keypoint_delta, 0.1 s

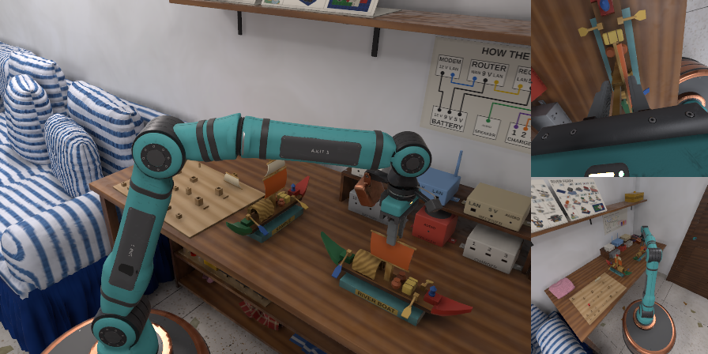R 314 633 848, 1 100 1, -65 1 -76, 28. Base. Camera 1609, 0 48 88, 100 1 0

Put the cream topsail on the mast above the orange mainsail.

R500492500504499504496499495 B500500500
